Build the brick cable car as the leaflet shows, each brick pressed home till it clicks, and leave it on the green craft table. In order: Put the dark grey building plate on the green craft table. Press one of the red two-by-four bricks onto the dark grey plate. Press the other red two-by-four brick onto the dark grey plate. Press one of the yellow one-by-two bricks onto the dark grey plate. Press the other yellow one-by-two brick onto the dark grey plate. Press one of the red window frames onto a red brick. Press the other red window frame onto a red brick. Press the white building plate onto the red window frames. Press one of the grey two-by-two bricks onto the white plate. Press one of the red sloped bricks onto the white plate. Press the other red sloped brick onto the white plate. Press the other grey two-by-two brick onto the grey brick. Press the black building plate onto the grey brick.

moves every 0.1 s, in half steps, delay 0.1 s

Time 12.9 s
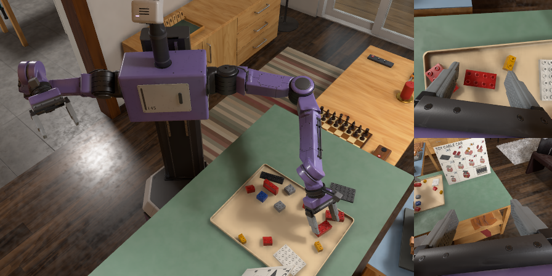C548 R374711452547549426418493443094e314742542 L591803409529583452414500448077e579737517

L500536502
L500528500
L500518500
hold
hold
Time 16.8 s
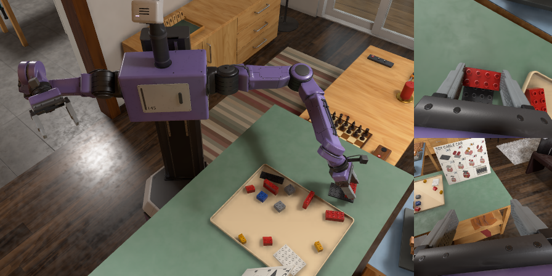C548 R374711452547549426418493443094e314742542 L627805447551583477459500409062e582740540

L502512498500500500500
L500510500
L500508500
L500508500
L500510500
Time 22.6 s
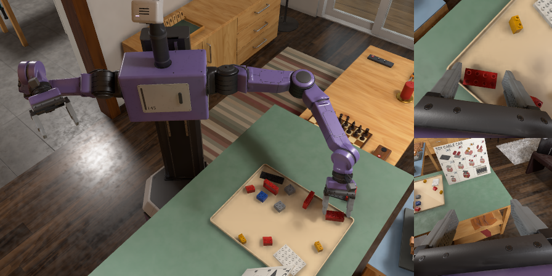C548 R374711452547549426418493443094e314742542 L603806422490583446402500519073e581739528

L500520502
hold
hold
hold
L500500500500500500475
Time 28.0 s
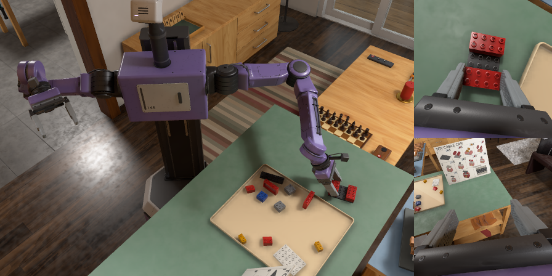C548 R374711453547548426418493443094e314742542 L612808453551583477459500409062e581741547

hold
L502526500
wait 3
L500528500
hold
hold
L500514500
L500504500500498502512
L500502500
hold
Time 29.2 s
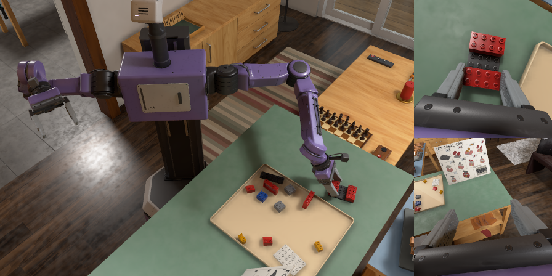C548 R374711452547548426418493443094e314742542 L612809453551583478459500409074e581741547

hold
hold
hold
hold
hold
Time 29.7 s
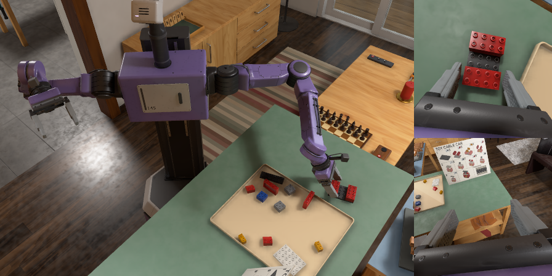C548 R374711452547549426418493443094e314742542 L612809453551583477460500408074e581741547

hold
L500486500
L498472498500502500497
L495450488500506500500
L487436475500512500496
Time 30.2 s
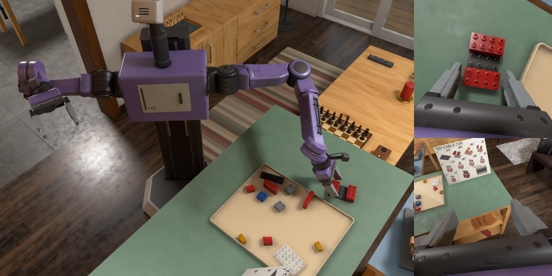C548 R374711452547549426418493443094e314742542 L612806453551583477459500409071e581741548

L475438448500520500500
L463452422500530500494
L452472399500540500500
L447488387500546498493
L443498382500548498500
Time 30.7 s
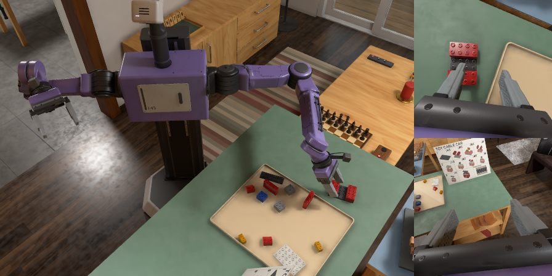C548 R374711452547549426418493443094e314742542 L605796437544583467440500420054e582740539

L441500380500548500494
L439500378498548500500
L439502380498548500494
L439504380498550500500
L439506382498548500495e475496408
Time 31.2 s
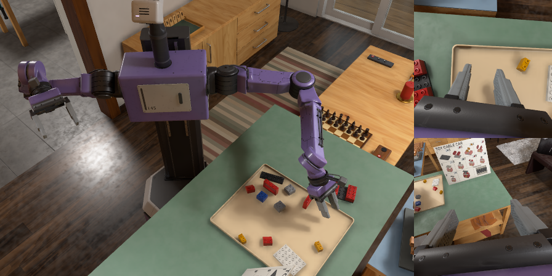C548 R374711452547549426418493443094e314742542 L594796414532583455418500443042e580737520

L444514391498546500500e471502414
L451524407498540500500e471508422
L466530434500528500500e475510442
L478530461500516500500
L491520481498508500500
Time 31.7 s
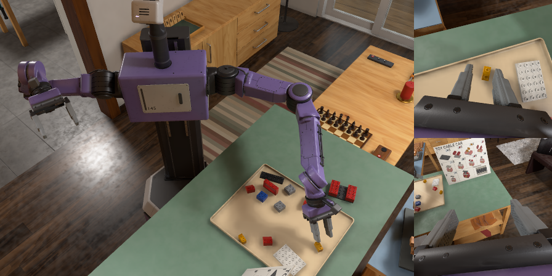C548 R374711452547549426418493443094e314743542 L584800394518583448405500468037e574738505

L496510494
hold
hold
hold
L500512500
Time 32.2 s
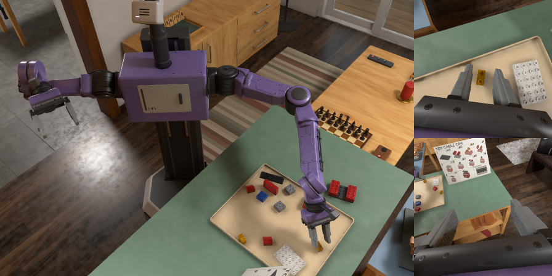C548 R374711452547549426418493443094e314743542 L583802393517583446405500470037e574738504

L502524500
L502534500
L502534500
L500524500
L500514500
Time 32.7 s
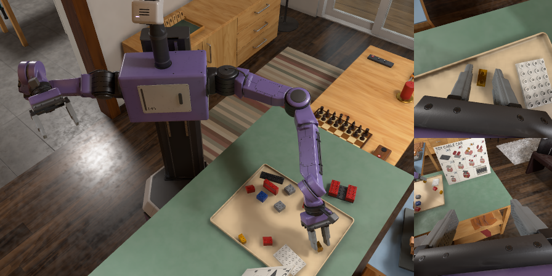C548 R374711452547549426418493443094e314743542 L583807393517583446405500470037e573740503

hold
hold
hold
L500500502502500500463
hold
hold
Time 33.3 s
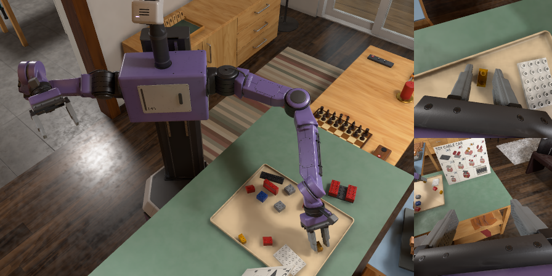C548 R374711452547549426418493443094e314743542 L583808393517583447405500470019e573740503

L500500500
hold
hold
L502490502500498500500
L504478506500496500500
L515464523500490500500
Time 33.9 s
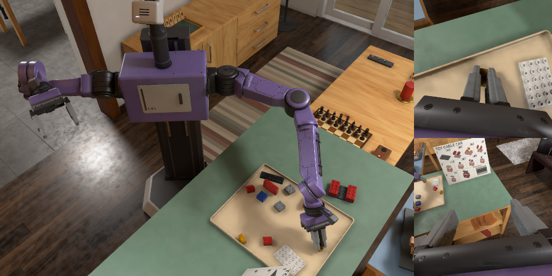C548 R374711452547549426418493443094e314743542 L584806393518583447405500469014e573739503

L529458546500482500500
L548458575500472500500
L562466598500462500500
L571474612500456500500
L573480619500454500500
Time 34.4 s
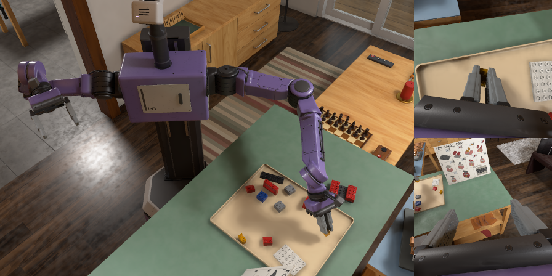C548 R374711452547549426418493443094e314743542 L593799408528583451413500451014e579738518

L575484621500454500500
L575488623500452500500
L577494625502452500500e511508589
L577498625502452500500e505504584
L575504623502454500500
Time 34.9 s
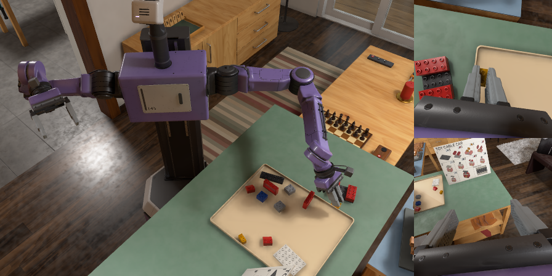C548 R374711452547549426418493443094e314742542 L608796434542583463434500425014e582740537

L571506616502454500500
L560510602500460500500
L549514583500468500500
L533518556500478500500
L518516531
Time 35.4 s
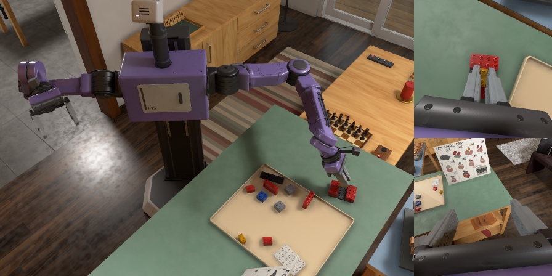C548 R374711452547549426418493443094e314742542 L621799455550583476457500410014e581741550

L509510515
L504506504502498500500
hold
L500500500
hold
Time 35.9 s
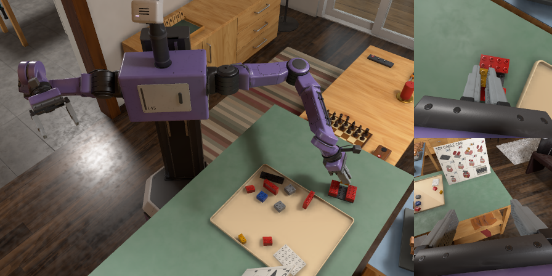C548 R374711452547549426418493443094e314742542 L621800456551583477459500409014e581741550

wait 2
L500504500503500510500
L500508498509500519500
L500510498509500519500
L500512498
L500512500
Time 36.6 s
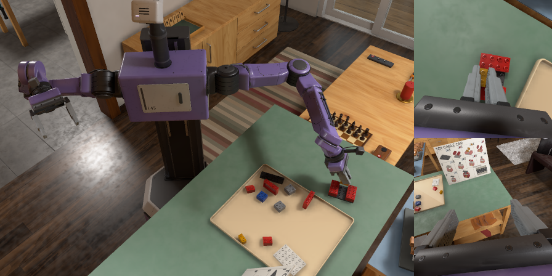C548 R374711452547549426418493443094e314742542 L621801456543588481459500409014e581741548

L500510500
L504506500
L506504498498500498500
L504502498495500490500
L500504500491500481500
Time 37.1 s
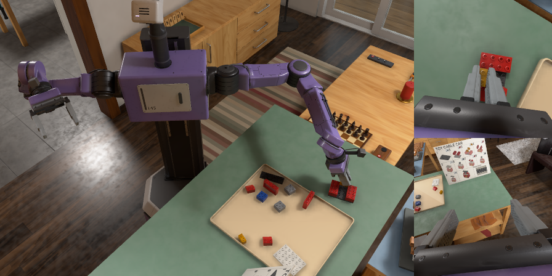C548 R374711452547549426418493443094e314742542 L622803456543588481459500409014e581741548

L496506502491500483500
L496510502495500490500
L498514502
L500516500
L500512500
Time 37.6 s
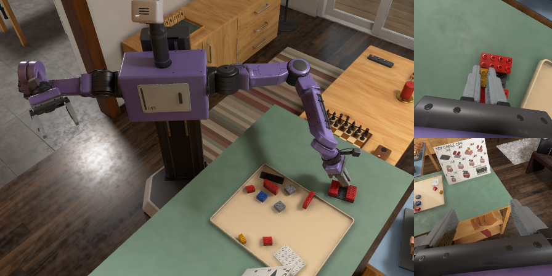C548 R374711452547549426418493443094e314742542 L622805456551583477459500409014e581741549

L500510500
L500512500
L500514500
L500516500
L500520500502500502500
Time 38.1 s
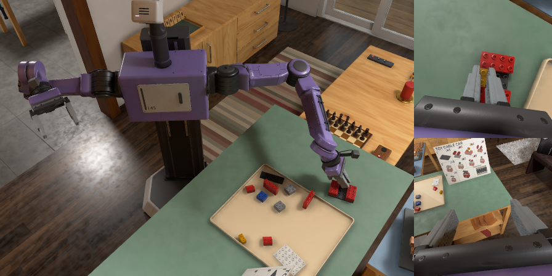C548 R374711452547548426418493443094e314742542 L622807456551583477459500409014e581741549

hold
hold
hold
L500510500500500502500
L500502500500500502512
hold
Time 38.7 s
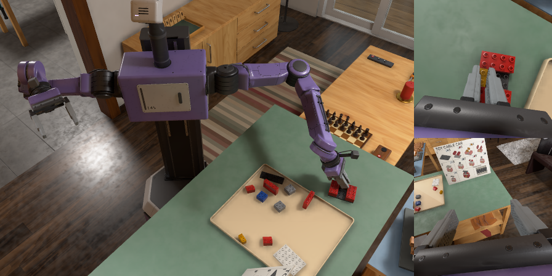C548 R374711452547548426418493443094e314742542 L621808456551583477459500409026e581741549

L500498500500500500500
hold
L498496500
L500498500
hold
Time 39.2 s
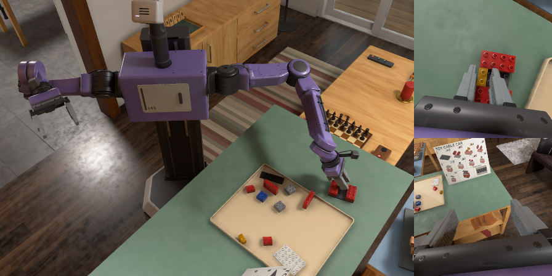C548 R374711452547548426418493443094e314742542 L621807456551583477459500409026e581741549

hold
hold
hold
L498488498
L492476496500502500500
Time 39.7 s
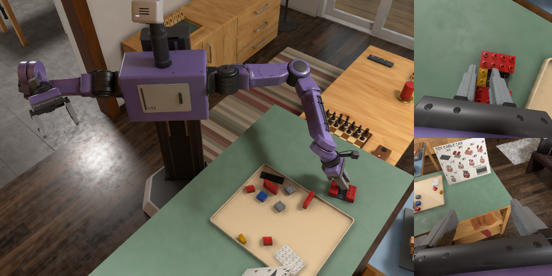C548 R374711452547549426418493443094e314742542 L621807456551583477459500409026e581741549

L473456486500506500500
L449446477500510500500
L420448461500516500500
L397458448500518500503
L381468439500522500500
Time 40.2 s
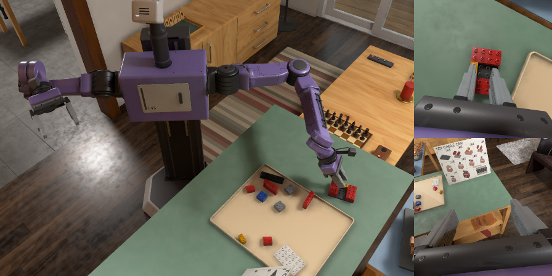C548 R374711452547548426418493443094e314742542 L612798451549583474453500412026e581741548

L374478434502524502500
L370484434502524502500
L368490434502524502500
L368496436500524500500
L368500436500524500503
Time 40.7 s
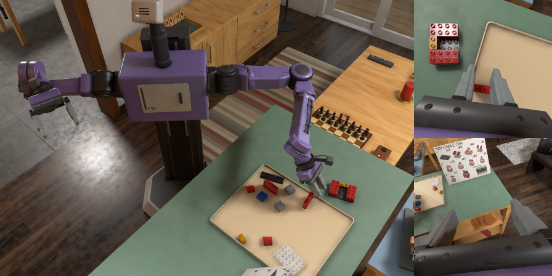C548 R374711452547549426418492443094e314742542 L586794437544584467439500421029e582739535

L368504436500524502500
L370506434500524502500
Re502500500 L370510434500526502500e478496406
L368512436500526502500
L368514436502526502500
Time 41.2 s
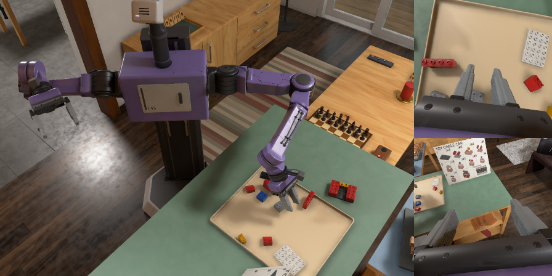C548 R374711452547548426418492443094e314742542 L556796422536584459425500434032e579737516

L368512436500524502503
L368512436500524500500
L369514438500524500500
L377516443500524500500
L391518447500520502500
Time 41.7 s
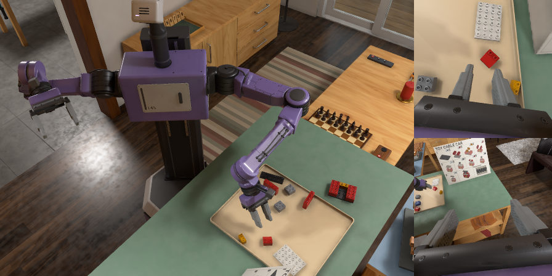C548 R374711452547549426418492443094e314742542 L529799408529584454415501448035e568737495

L420518461500516502500
L449516477
L477510489
hold
hold
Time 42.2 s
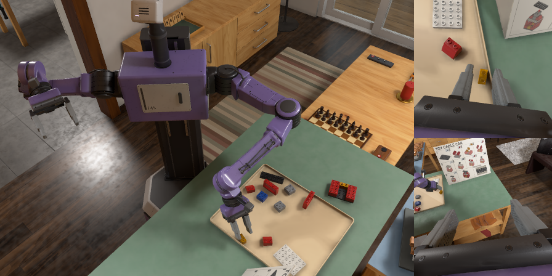C548 R374711452547549426418493443094e314742542 L518802403525584452411500454035e562738487

hold
L500512500500502500500
L500524498
L500532498500502500500
L500532498
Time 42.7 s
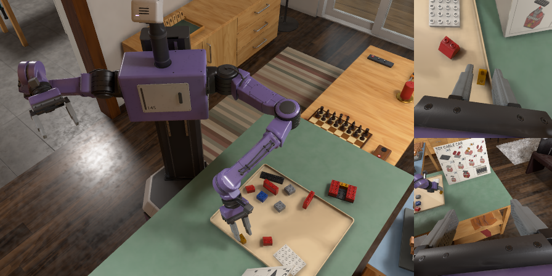C548 R374711452547549426418493443094e314742542 L517805402524584452411500455035e561739487

L500522498
L500514500
hold
hold
hold
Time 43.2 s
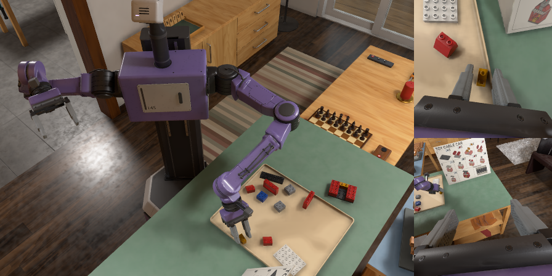C548 R374711452547549426418493443094e314742542 L517808402524584452411500455035e561740487

L500500500500500500465
hold
hold
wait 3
L502490500
L508478502
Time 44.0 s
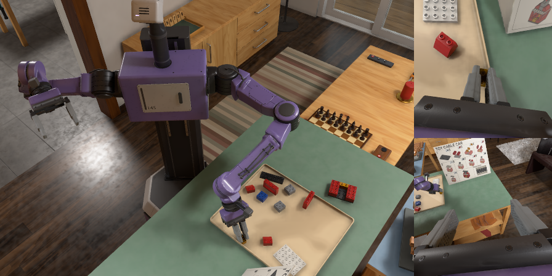C548 R374711452547549426418493443094e314742542 L517808402524584452411500455014e561740487

L527464512500496500500
L553456523500490500500
L584458535500482500500
L608464544500478500500
L623474551500476500500
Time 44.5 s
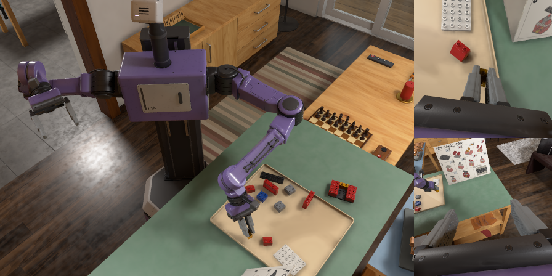C548 R374711452547548426418493443094e314742542 L529800407528584454415500448014e568737495

L629480554500474500500e555502585
L631482554502474500500
L633484556502474498500
L633486556502474498500
L633488556500472500500
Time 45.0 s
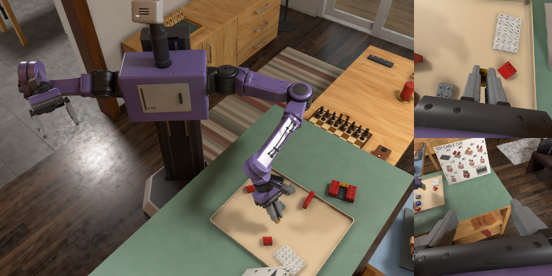C548 R374711452547549426418493443094e314742542 L557796419536584460425500433014e578737513

L631488556500472500500
L633488556500472500500
L633492556500474498500
L633498556500474498500
L631506556500474500500
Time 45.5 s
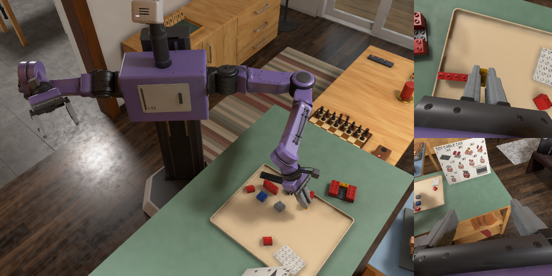C548 R374711452547548426418493443094e314742542 L582794430542584467438500421014e582738530

L629512556500474500500
L623516553500476500500
L615516549500478500500
L596518542500480500500
L576518533500484498500
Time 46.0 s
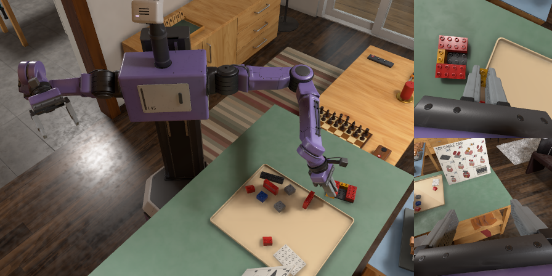C548 R374711452547548426418493443094e314742542 L607796441547585475453499412014e582740539

L551518523500490498500
L529516514500494498500
L514510507
hold
hold
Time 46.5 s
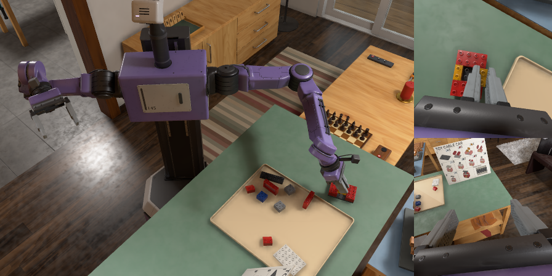C548 R374711452547549426418493443094e314742542 L616800445549584478459500409014e582740540

hold
L500504498505500510500
L502508498509500521500
L502510498509500521500
L500512498
L500512500
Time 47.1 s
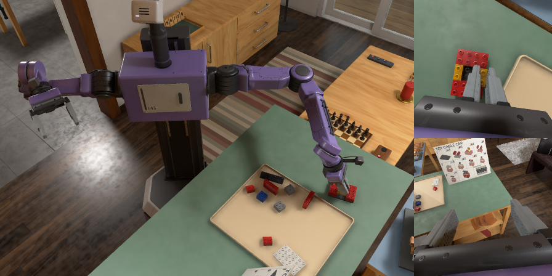C548 R374711452547549426418493443094e314742542 L617801445541589481459500409014e582740537

L500510500
L504506500
L506504498500500498500
L504502498495500490500
L498502500491500479500
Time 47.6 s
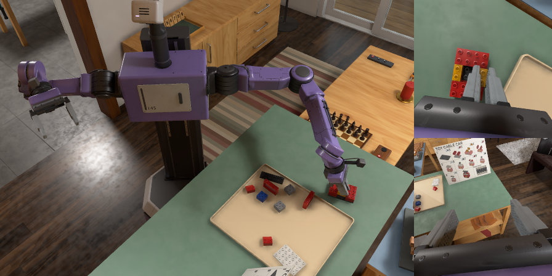C548 R374711452547549426418493443094e314742542 L617803445541589482459500409014e582740537

L496506502491500481500
L496510502
L498514500
L500516500
L500514500
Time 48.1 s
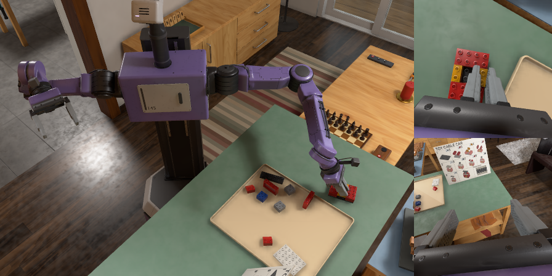C548 R374711452547549426418493443094e314742542 L617805445549584478459500409014e582740538

L500510500
L500510500
L500514500
L500518500
L500520500502500502500
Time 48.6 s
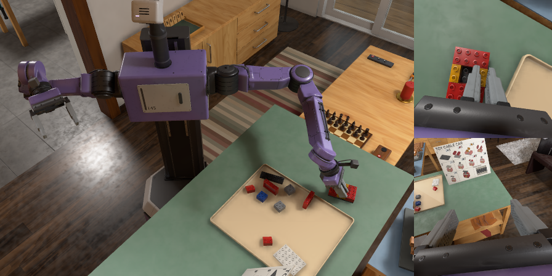C548 R374711452547548426418493443094e314742542 L617807445549584478459500409014e582740538

L500518500
hold
hold
hold
L500510502502500502500
L500504502502500500512
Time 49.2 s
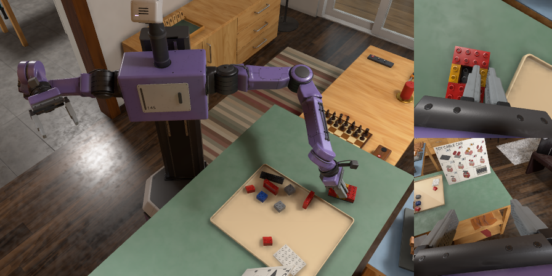C548 R374711452547548426418493443094e314742542 L617807445549584478459500409014e582740538

L500502502
hold
hold
hold
hold
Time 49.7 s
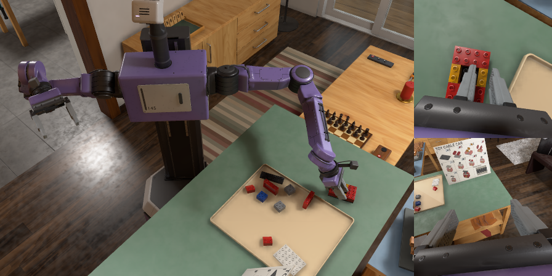C548 R374711452547548426418493443094e314742542 L617807445549584478459501409026e582740538

hold
hold
L498490500
L494480500500502500510
L478464497500504500500
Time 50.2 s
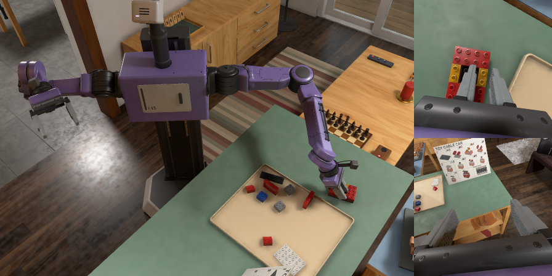C548 R374711452547549426418493443094e314742542 L616806445549584478459501409036e582740538

L458456494500510502516
L431454488500516502500
L409460487500520502517e501494510
L395466486500524500500e502492504
L391474485500524502512
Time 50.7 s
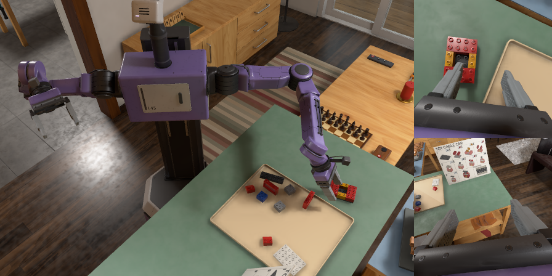C548 R374711452547549426418493443094e314742542 L600797442545585472447500415081e582740541

L397486486502524502500
L409496487502522502503
L434504490
L460508494500510500500
L482508497
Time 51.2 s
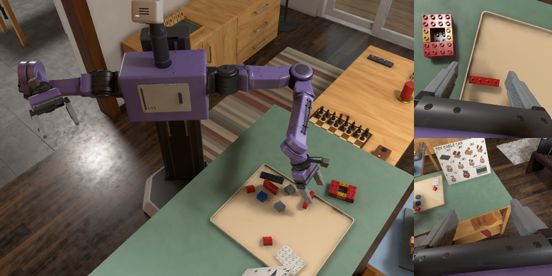C548 R374711452547549426418493443094e314742542 L585796440541585467438500422084e582739539

hold
L498502500
hold
hold
L498510500500496502500
L498522500500492500500
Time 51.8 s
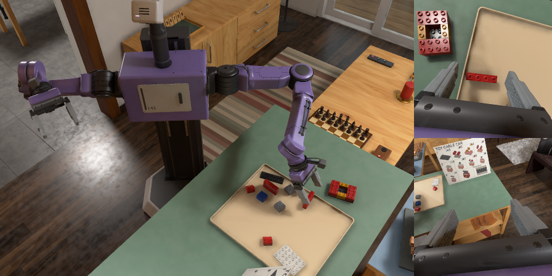C548 R374711452547549426418493443094e314742542 L584797440541585467437500422084e582739539

L498532500500492500500
L498536500500494500500
L500534500
L500530502
L500522500
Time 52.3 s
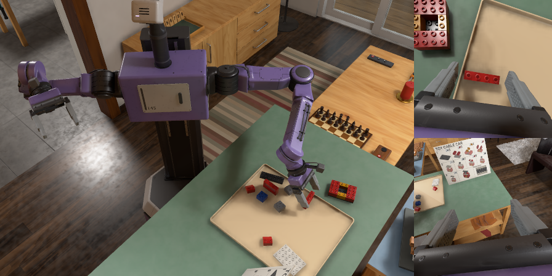C548 R374711452547549426418493443094e314742542 L584805440542585469440500420084e582739536

hold
L500506500
hold
hold
L500500500500500500464
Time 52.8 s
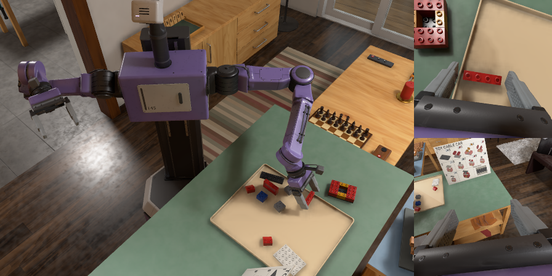C548 R374711452547549426418493443094e314742542 L584806440542585469440500420084e582739536

hold
hold
hold
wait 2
L500488500
L504476502
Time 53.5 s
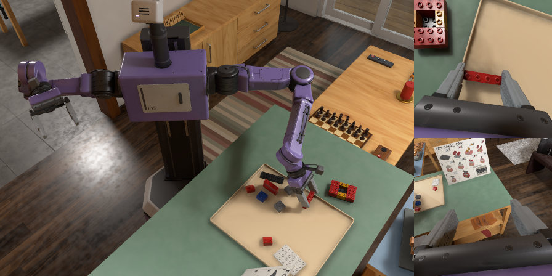C548 R374711452547549426418493443094e314742542 L584805440542585469440500420063e582739536

L520454503500498500500
L542442506500494500500
L574440508500490500500
L601452514500486500500
L623468515500482500500
